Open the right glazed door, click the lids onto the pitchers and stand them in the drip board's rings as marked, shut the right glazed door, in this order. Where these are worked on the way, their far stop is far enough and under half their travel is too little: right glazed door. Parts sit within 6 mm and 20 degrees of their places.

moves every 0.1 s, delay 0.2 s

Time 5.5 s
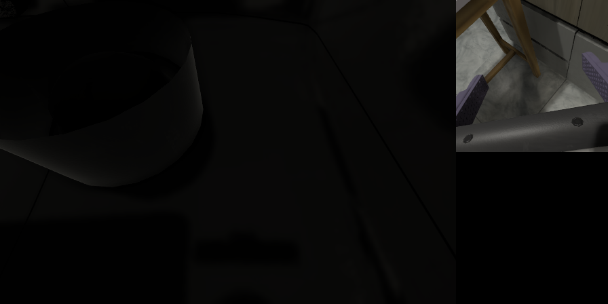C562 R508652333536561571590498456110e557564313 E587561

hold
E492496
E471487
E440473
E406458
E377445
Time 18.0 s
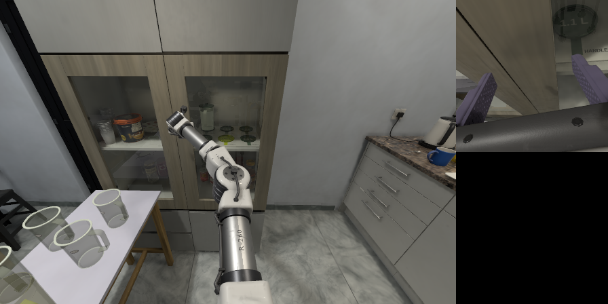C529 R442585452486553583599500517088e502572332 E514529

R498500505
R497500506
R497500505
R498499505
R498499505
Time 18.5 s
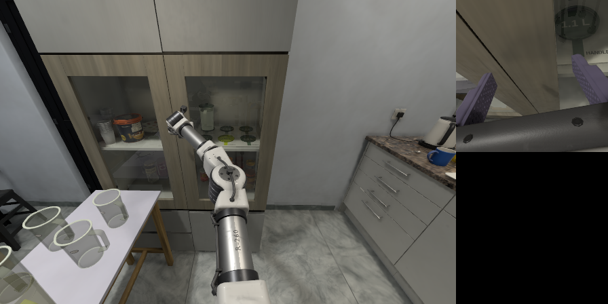C529 R441585454485553583599500517088e498572331 E514529

R498500506
R498500506
R499500507
R499500507
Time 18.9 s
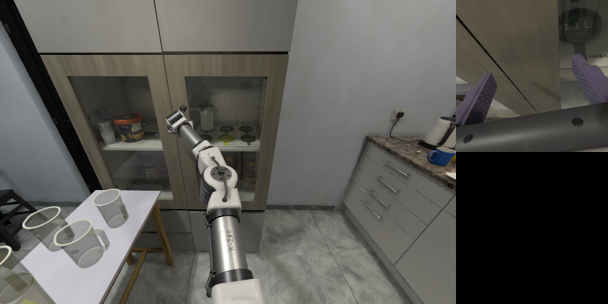C529 R440585456486553583599500517088e492572331 E514529

R498500506
R498500505
R499501503e471497491
Re482498494
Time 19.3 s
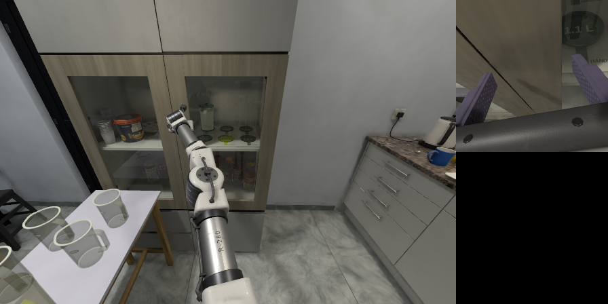C529 R439585459485553583599500517088e481571328 E514529

hold
hold
hold
hold
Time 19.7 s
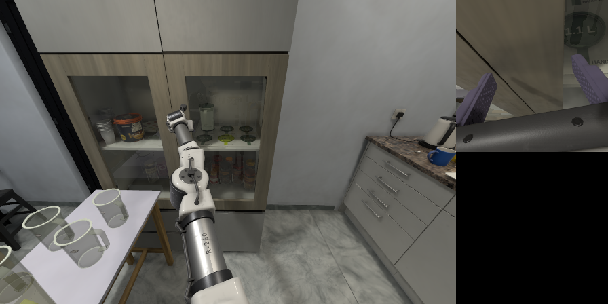C529 R439585460486553584599500517088e477570327 E514529

hold
hold
R500499500
hold
R501499500
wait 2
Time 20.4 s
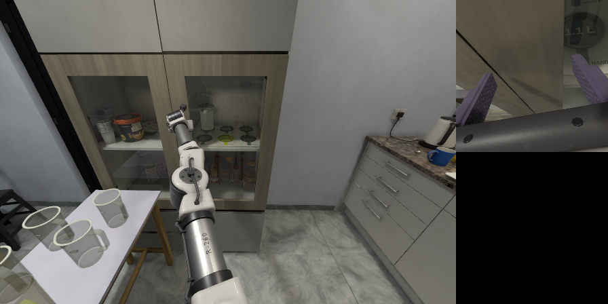C529 R439585460486553584599500517088e477570327 E514529

hold
Re509501503 B501501500
R501499499
R504500499 B501503500
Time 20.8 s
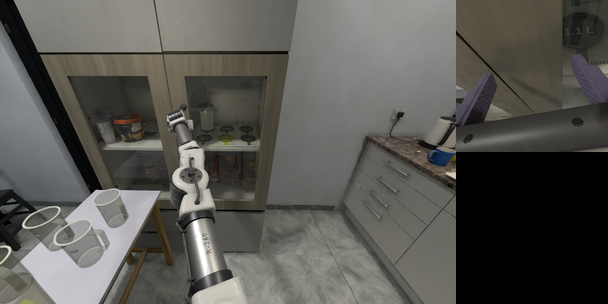C529 R439585460486553584599500517088e478571327 E514529

R505500497 B502505500
R505500496 B502506500
R505501496 B503507500
R507500496 B503508500
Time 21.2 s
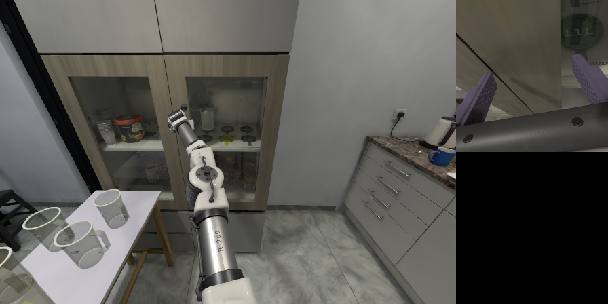C529 R441585459486553584599500517088e489571330 E514529

R508499495 B503508500
R508500495 B503509500
R508500494 B503509500
R507500495 B503509500
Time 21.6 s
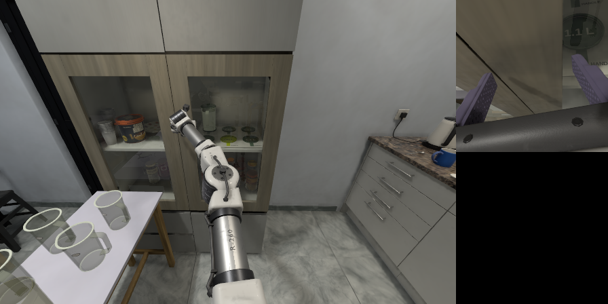C529 R445585456486553584599500517088e498572331 E514529

R507500495 B503508500
R507499495 B503508500
R507500496 B503507500
R505500497 B502506500
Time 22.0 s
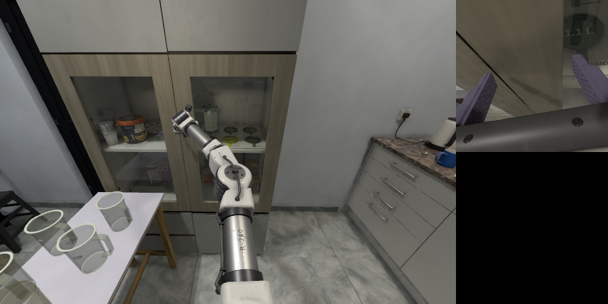C529 R447585454486553584599500517088e505571331 E514529

R504500498 B502505500
R503499498
B501502500
R501500499
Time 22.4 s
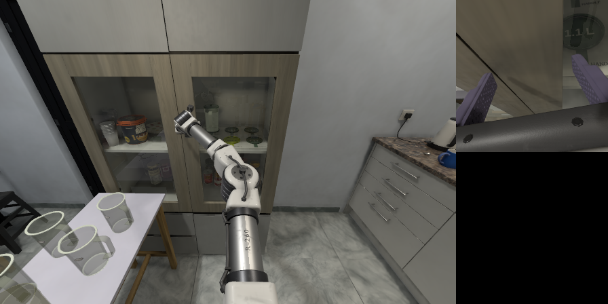C529 R449585453486553583599500517088e508571331 E514529

hold
hold
hold
R500500501
R500500503
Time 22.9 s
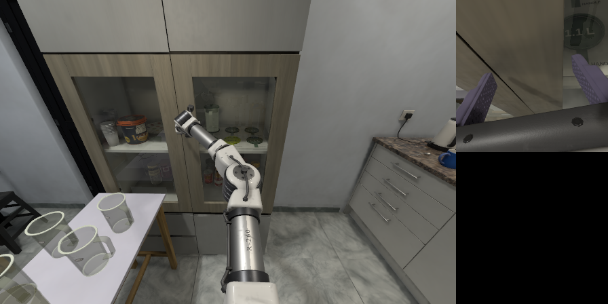C529 R449585453486553583599500517088e509571331 E514529

R500501505
R500501506
R500501506
R500500500
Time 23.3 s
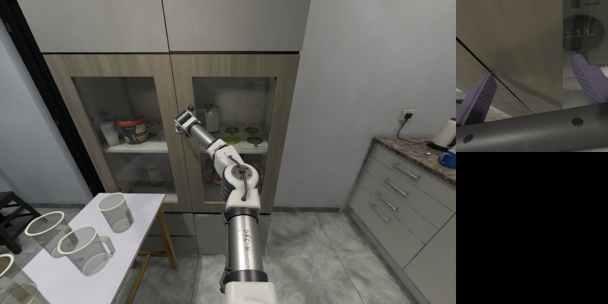C529 R449585454486553583599500517088e506571331 E514529

hold
hold
hold
hold
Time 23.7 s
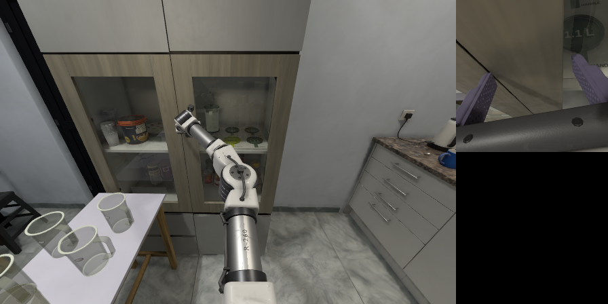C529 R449585454486553583599500516088e507571331 E514529

hold
R500500501500500500471
hold
R500500502
hold
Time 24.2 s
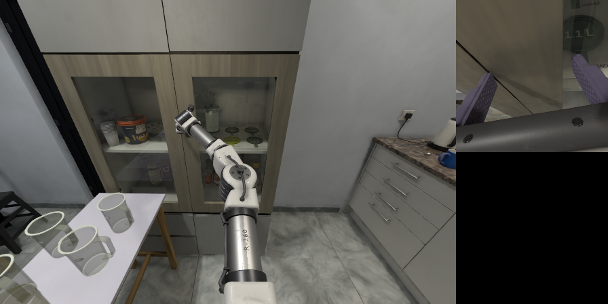C529 R449585455486553583599500517088e506571332 E514529

hold
R499501501
hold
hold
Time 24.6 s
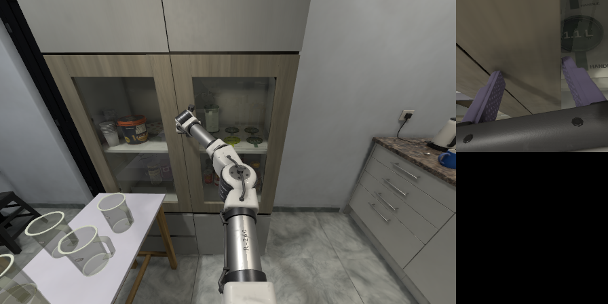C529 R450585455486553583599500517062e506571332 E514529

hold
R496501494501498500493
R496500484501496500492
R496500474500493500500
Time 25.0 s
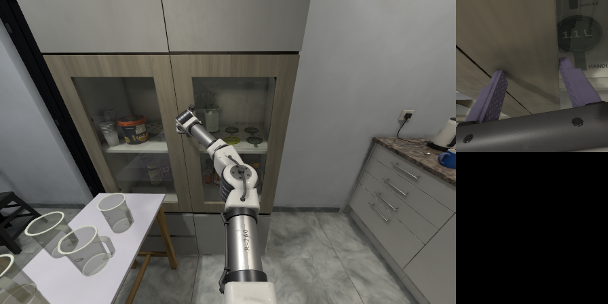C529 R451585453485553583598499518060e509571331 E514529

R496499467500492501500
R495498462500490501500
R496499459500490500500
R498499456500489500500
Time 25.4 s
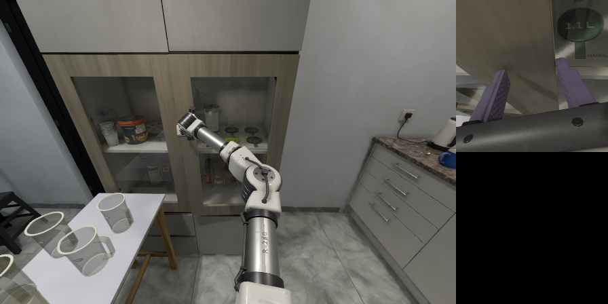C529 R452585442478553582596500526055e525571329 E514529

R500499454500488500500
R501498453500487501500
R503499453500487501500
R505499453500487500500
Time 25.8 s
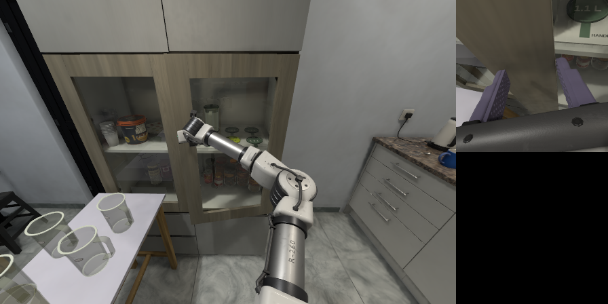C529 R455585424467553578592499539055e543572323 E514529

R506499453500486500500
R508499454500486500500
R510499454500487501500
R511499454500487500500
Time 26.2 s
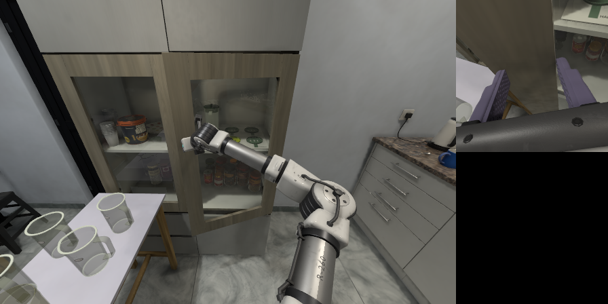C529 R460585406455553572585499553055e559575313 E514529

R512499456500487500500
R510499461500488500500
R507499469500489501500
R500499480
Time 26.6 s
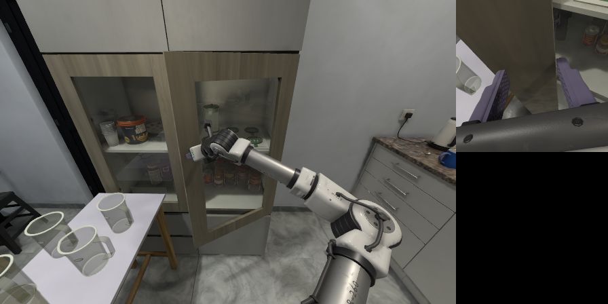C529 R469585388445553565576499565056e572578302 E514529

hold
hold
R491499495
R492499495500497500514
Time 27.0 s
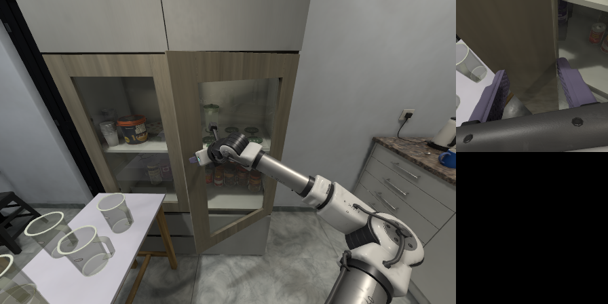C529 R471585386443553563574500567056e575580299 E514529

R494500494
R495500494500497500537
R498500491
R502501491500498500538
R503501491500504501500
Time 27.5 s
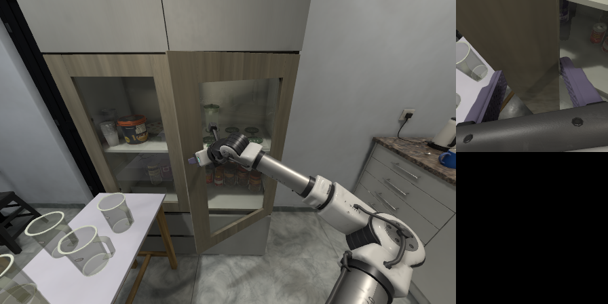C529 R470585384442553562573499568077e576580299 E514529

R500500491499510501512
R495500491499515500500
R493501494500518499500
R493501496500519499500
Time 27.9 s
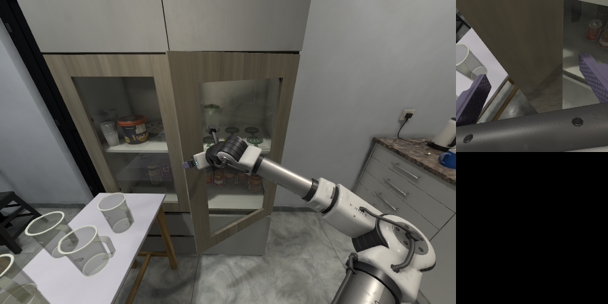C529 R470585380452553570583500556103e576577297 E514529

R493500496500520500503
R493499495500520501500
R492499494500520500500
R493500494500520500500
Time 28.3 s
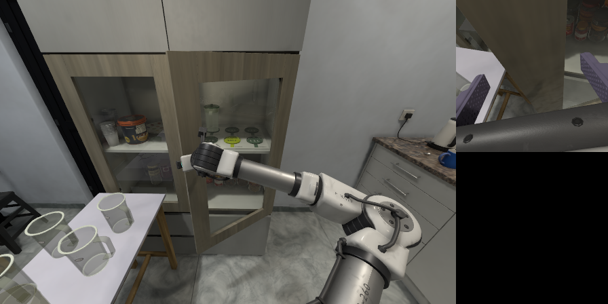C529 R468585378471553580594500534106e569569303 E514529

R493500494500520500504
R494500496500519500500
R496500501500519500500
R502500513500518500500
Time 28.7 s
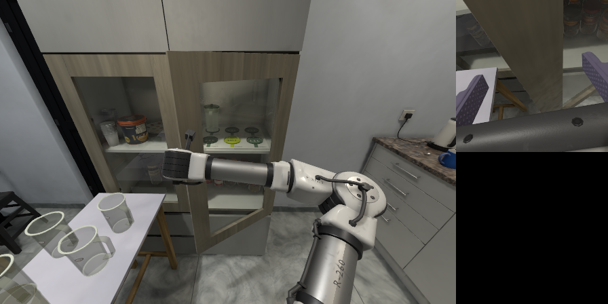C529 R465585376495553585600500506110e557561312 E514529

R508500521499515500500e480491509
R519500511499507500500
R528500493499498500500
R532499478499492500500
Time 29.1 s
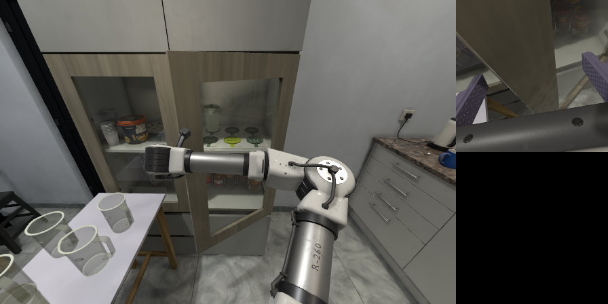C529 R469585382512553584599500485110e550557315 E514529

R536499472499490500500
R537500469498488500500
R538501467498486499497
R539501466498485499500
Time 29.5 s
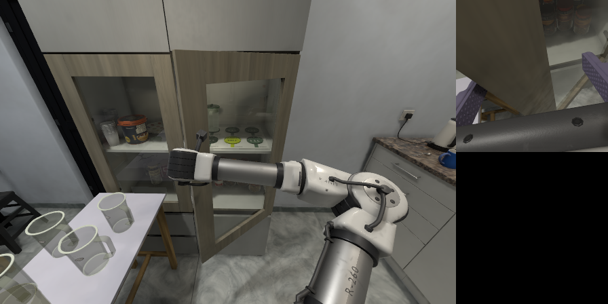C529 R481585370498555583600500502110e570562301 E514529

R540501466498485499496
R541501467498486499500
R543501468498486500500
R544501470499486500500
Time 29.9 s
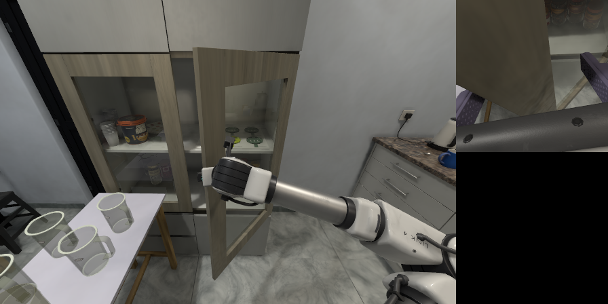C529 R497585356480558579597500525106e589575275 E514529

R545500471499487499500
R546500474499488499500
R547500475499489499497
R548500476499490499500
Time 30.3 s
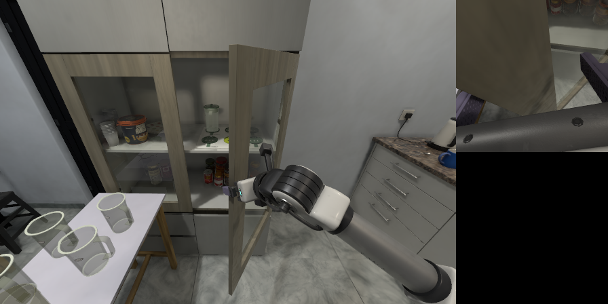C529 R515585344465559573590500543106e595592248 E514529

R549500478499491499500
R550500480499492499494
R552500482499494499492
R552500484499496499500
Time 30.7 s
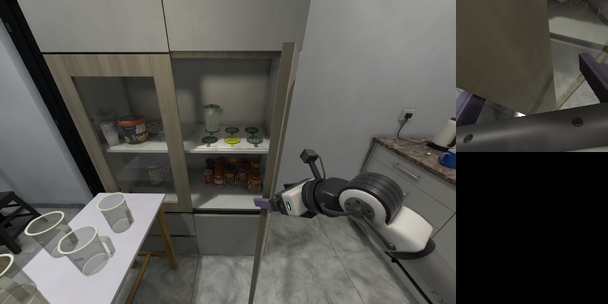C529 R536585334456561567584500555100e593605232 E514529

R552500486499498499495
R551500487499500499500
R549500490499501499496
R546500492499503499500
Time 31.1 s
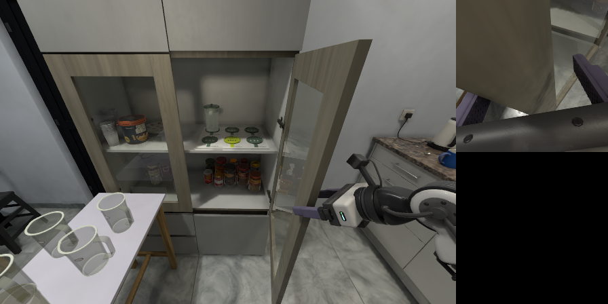C529 R557585328455562564582500558091e591610225 E514529

R543500493499504499497
R540500495499505500500
R536500497500505500500
R531500498500506499500
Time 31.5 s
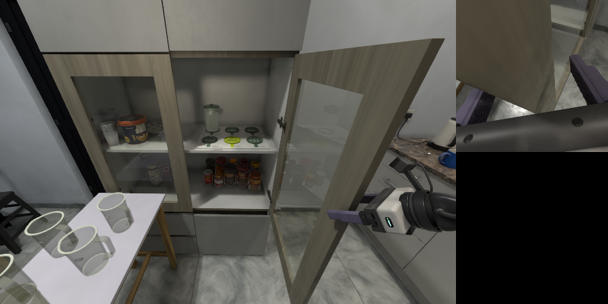C529 R576585326458563565584500554084e590609222 E514529

R528500499500506499496
R525500499499506500500
R523500500499506500500
R520500500500505500500
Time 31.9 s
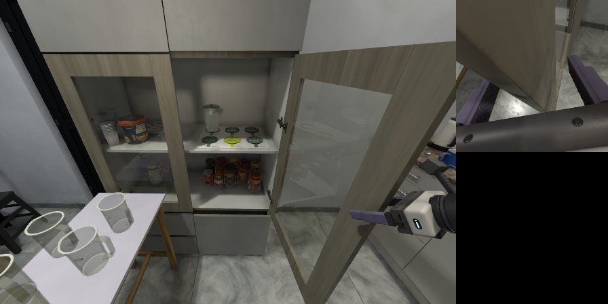C529 R588585325464564568588500547080e590608221 E514529

R518500500500505499497
R517500500500505499500
R516500500500505500500
R515500500500505500500
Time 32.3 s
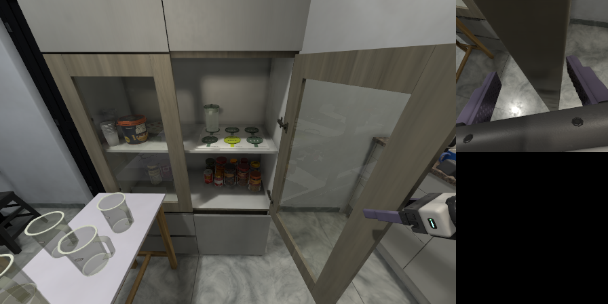C529 R597585325470564571592500540077e590607220 E514529

R514500500500504500497
R514500496500504500500
R513500491500503500500
R511500481500502500500
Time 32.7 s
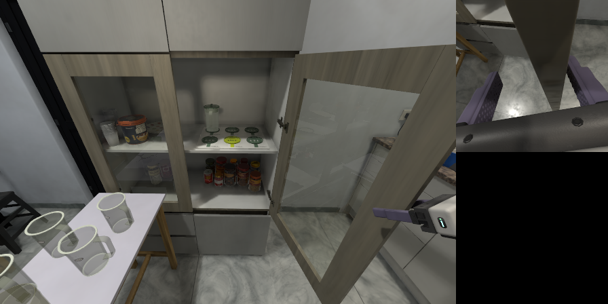C529 R602585325473564572594500534074e590606219 E514529

R507500473
R503500467
R496500467
R482500472
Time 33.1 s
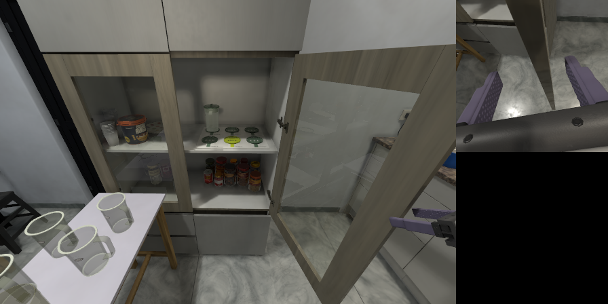C529 R605585314475564573595500533074e588608213 E514529

R468500477
R465500483
R471500487
R483500493
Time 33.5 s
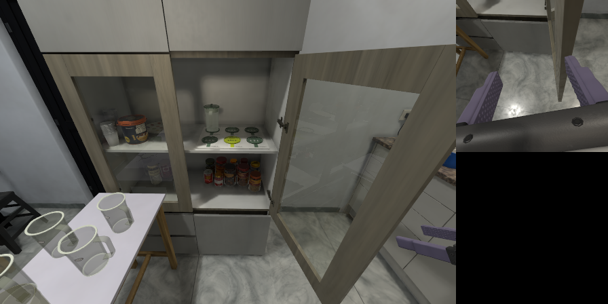C529 R593585304475564573595500532074e583612204 E514529

hold
hold
hold
B498499504
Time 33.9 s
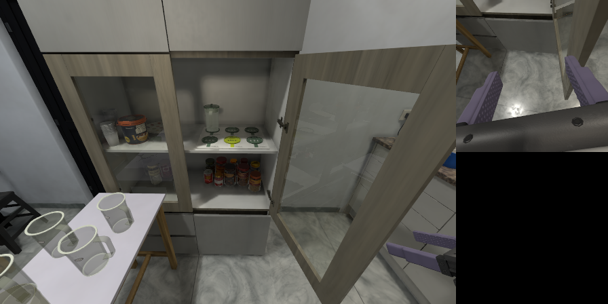C529 R590585302475564573595500533074e582613202 E514529

B492494517
B485488535
B478483551
B474480560
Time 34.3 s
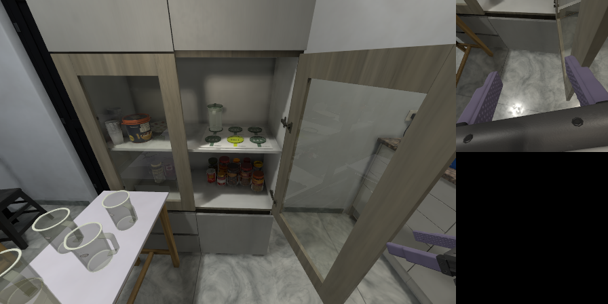C530 R590585302475564573594500533074e582613202 E514529

B473479562
B476481556
B481485544
B489491527
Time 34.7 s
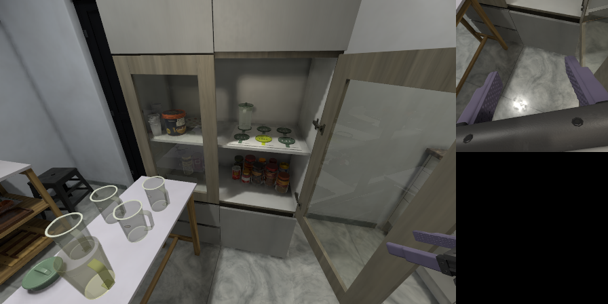C529 R590585303475564573594500533074e582613203 E514529

B497496512
B503497509
R500501501 B508493517
B511488529
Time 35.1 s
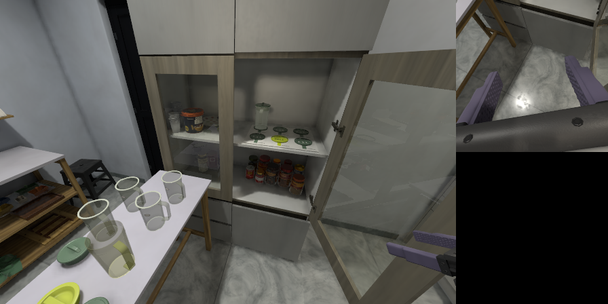C529 R591585302475564573594500533074e582613203 E514529

B515484540
B518481550
B522477558
B525474565
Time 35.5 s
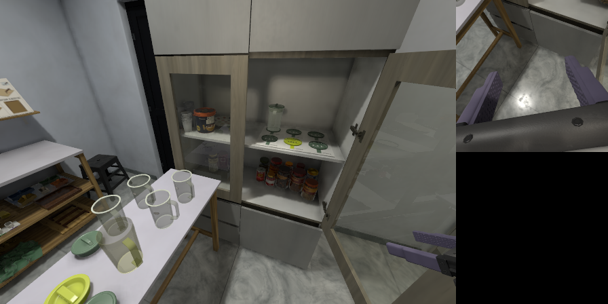C529 R590585302475564573594500533074e582613203 E514529

B527472571
B528471576
B529471578
B530470579
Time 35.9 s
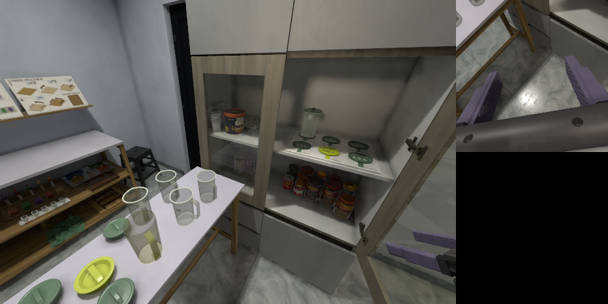C529 R590585302475564573594500533074e582613203 E514529

B530470578
B530471577
B528473573
B525475567
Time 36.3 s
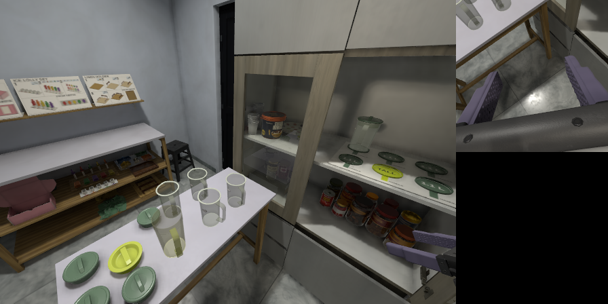C529 R590585302475564573594500533074e582613203 E514529

B522477560
B519479552
B516483543
B512487532
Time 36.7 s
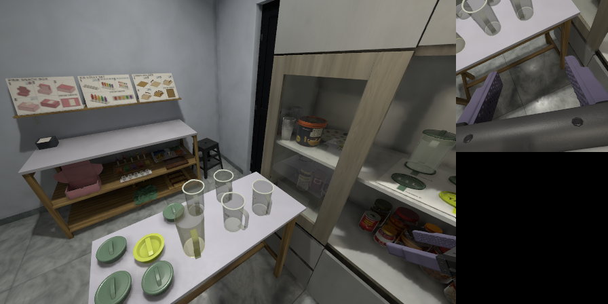C529 R590585302475564573594500533074e582613202 E514529

B508491522
B504496511
hold
hold
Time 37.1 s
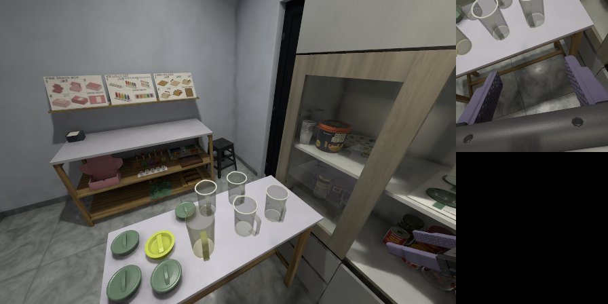C529 R590585302475564573594500533074e582613202 E514529

hold
hold
hold
hold
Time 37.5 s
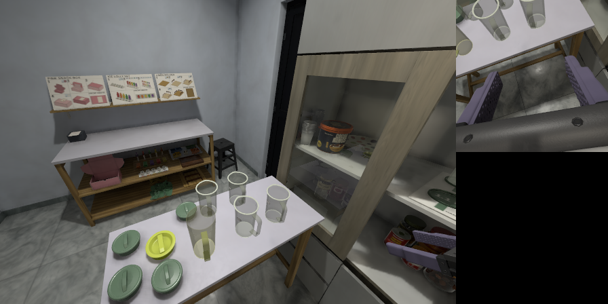C529 R590585302475564573594500533074e582613202 E514529

R486503507499498500500
R472507515499496500496
R460511521499495499500
R454513523498494499490
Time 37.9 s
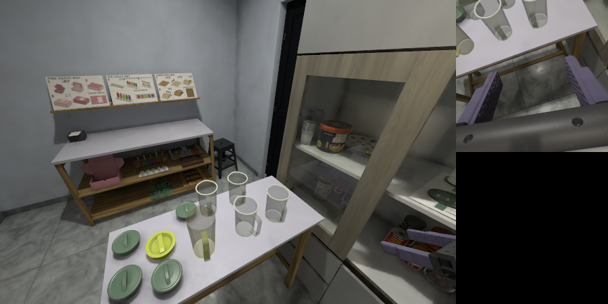C529 R585586305473564571594500535074e582614204 E514529

R451513524498493499500
R451513524498493499487
R451512524498493499500
R451512524498493499496
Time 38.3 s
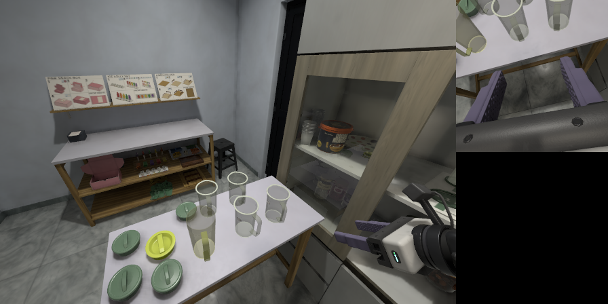C529 R562592316467567566589500545059e585615210 E514529

R451511524498494500500
R450511523498494499495
R450511522499493499500
R449511521499493499496
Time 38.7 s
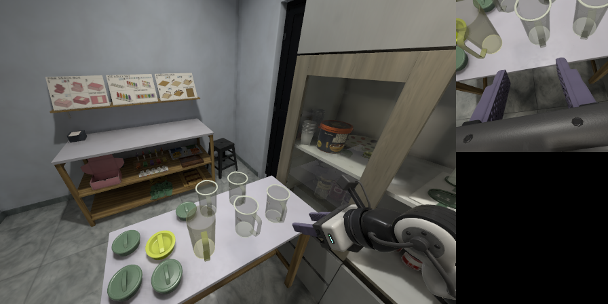C529 R544597325463570561585500552050e590612222 E514529

R449510520498494499500
R448510520498494499497
R448510519498495499500
R448510517498495498496
